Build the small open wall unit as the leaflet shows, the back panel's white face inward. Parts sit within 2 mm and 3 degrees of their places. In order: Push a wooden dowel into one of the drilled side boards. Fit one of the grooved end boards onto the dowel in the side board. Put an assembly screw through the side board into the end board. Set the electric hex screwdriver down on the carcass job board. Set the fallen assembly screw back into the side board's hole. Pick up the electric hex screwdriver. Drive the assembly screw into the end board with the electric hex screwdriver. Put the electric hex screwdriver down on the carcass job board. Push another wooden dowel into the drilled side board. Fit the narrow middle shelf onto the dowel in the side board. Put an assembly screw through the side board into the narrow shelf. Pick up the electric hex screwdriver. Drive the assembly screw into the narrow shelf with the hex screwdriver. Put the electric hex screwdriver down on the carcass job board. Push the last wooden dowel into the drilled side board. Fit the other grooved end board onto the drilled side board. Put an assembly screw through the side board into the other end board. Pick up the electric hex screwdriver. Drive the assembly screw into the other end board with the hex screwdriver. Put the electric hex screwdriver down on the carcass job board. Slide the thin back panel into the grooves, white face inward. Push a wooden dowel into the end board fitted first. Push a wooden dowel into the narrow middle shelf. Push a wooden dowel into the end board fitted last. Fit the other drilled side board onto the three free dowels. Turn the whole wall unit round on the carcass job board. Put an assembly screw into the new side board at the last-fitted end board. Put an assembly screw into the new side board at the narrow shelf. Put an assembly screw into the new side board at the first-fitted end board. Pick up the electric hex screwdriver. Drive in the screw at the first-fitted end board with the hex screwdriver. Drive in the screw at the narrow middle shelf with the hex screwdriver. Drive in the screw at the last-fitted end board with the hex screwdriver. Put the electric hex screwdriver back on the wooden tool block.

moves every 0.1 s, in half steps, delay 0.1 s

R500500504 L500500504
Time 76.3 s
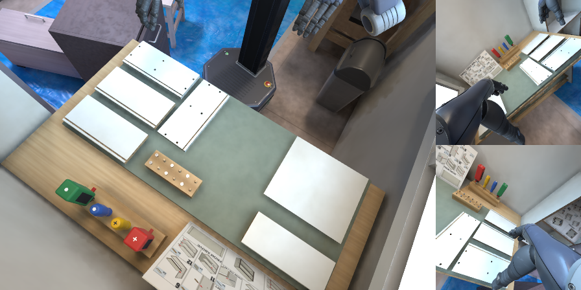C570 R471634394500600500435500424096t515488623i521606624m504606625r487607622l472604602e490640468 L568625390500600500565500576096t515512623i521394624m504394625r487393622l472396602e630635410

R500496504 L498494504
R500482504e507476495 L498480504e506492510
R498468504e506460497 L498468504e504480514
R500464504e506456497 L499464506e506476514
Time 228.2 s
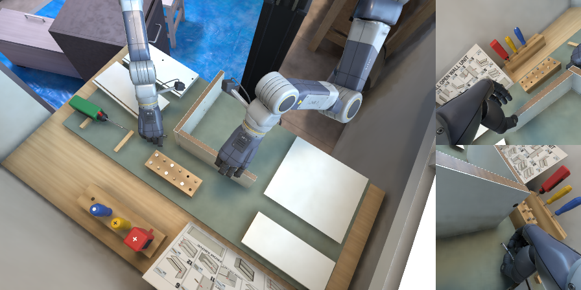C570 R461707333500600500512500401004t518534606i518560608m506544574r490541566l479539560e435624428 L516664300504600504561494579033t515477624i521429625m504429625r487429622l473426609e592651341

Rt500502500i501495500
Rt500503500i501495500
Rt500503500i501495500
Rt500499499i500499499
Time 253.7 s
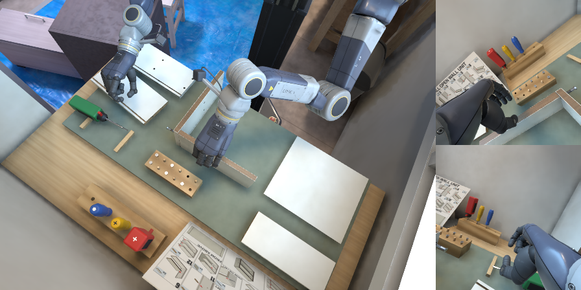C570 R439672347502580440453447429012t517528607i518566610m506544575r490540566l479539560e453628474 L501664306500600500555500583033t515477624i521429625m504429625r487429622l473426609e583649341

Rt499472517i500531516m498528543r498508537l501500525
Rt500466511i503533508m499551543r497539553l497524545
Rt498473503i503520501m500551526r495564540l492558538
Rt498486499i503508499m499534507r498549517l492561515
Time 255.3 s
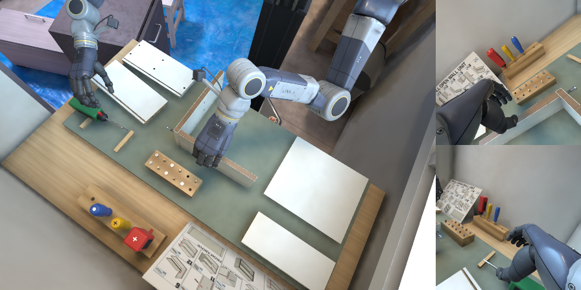C570 R420672349532584456474463411061t515510625i521585626m504586625r487585622l472587609e437609460 L501664306500600500555500583033t515477624i521429625m504429625r487429622l473426609e583649341

R451526508527510496500t500507500i500497500m500497500e471448448
R452532506530518498500t500499500i500499500m500499500
R452534506530520500500t500498500
R452534506530520500500
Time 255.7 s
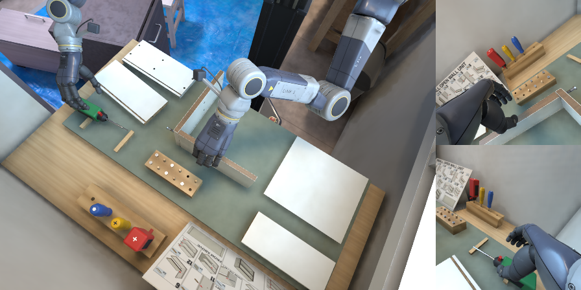C570 R409678351530591472464484408059t515510625i521584626m504584625r487585622l472587609e432598449 L501664306500600500555500583033t515477624i521429625m504429625r487429622l473426609e583649341

R456532506527520501500
R468522506520514501500
R478514504513508500500
R487508502
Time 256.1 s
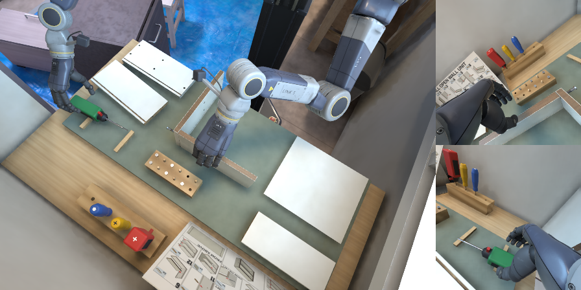C570 R402683352528595484453499412060t515509625i521584626m504584625r487585622l472587609e430592439 L501664306500600500555500583033t515477624i521429625m504429625r487429622l473426609e583649341

R496504503502502501500 L498500504
hold
hold
hold
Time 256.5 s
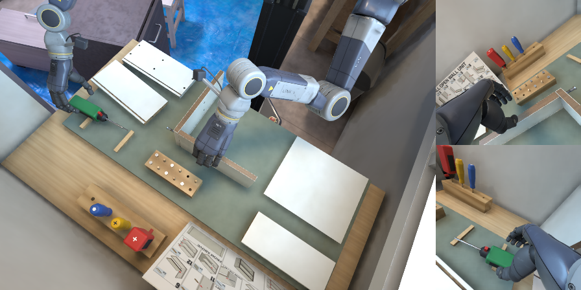C570 R402683352527595485453499412060t515509625i521584626m504584625r487585622l472587609e430591438 L501664306500600500555500583033t515477624i521429625m504429625r487429622l473426609e583649341

R499510502t500502500m500499500r500497500l500497500
R502516501t500506500i500497500m500498500
R503526499497498501500t500501500i501500500m500499500
R505534498t500505500i500497500m500498500
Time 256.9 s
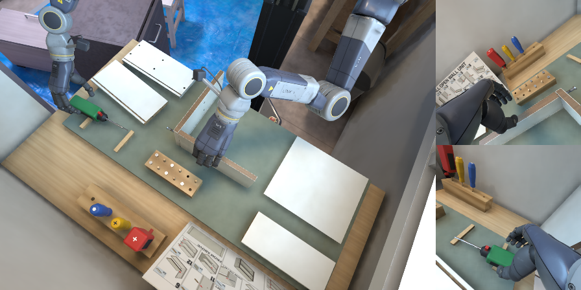C570 R402686351527595484453499412055t515513625i521583626m504583625r488583622l472584609e430594438 L501664306500600500555500583033t515477624i521429625m504429625r487429622l473426609e583649341

R505536498497500501500t500499500i500499500m500499500
R506534497497500501500
R506536497
R509534496
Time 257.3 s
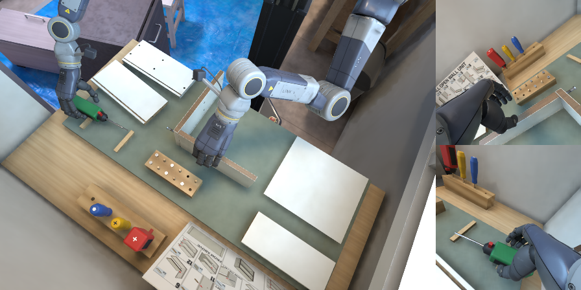C570 R404694350527595483453497412055t515512625i521582626m504582625r488583622l472584609e430601437 L501664306500600500555500583033t515477624i521429625m504429625r487429622l473426609e583649341

R506526497
R503518499
R499510502
hold
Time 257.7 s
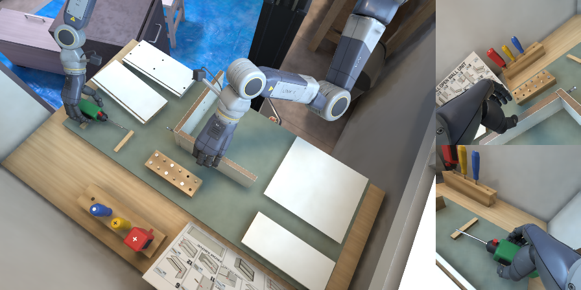C570 R405698349527595483453497412055t515512625i521582626m504582625r488583622l472584609e430604436 L501664306500600500555500583033t515477624i521429625m504429625r487429622l473426609e583649341

hold
Rt500504500i500496500m500496500r500496500l500495500
Rt500505500i500495500m500495500r500495500l500494500
Ri500495500m500495500r500495500l500494500
Rt500504500i500494500m500495500r500495500l500494500
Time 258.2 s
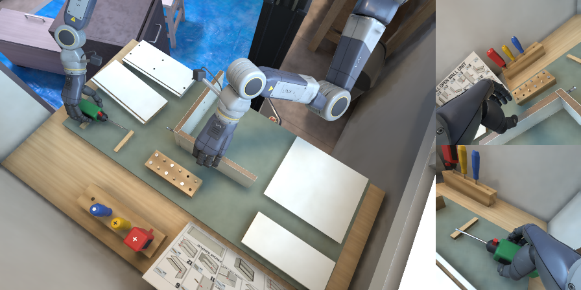C570 R405698349527595483453497412046t515516625i521577626m504577625r488578622l472578609e430604436 L501664306500600500555500583033t515477624i521429625m504429625r487429622l473426609e583649341

Rt500504500i500494500m500495500r500495500l501494500
Rt500504500i500494500m500495500r500495500l501494500
Rt500505500i500499500m500499500r500495500l500494500
Rt500506499i500496499m500499499r500494500l500499500
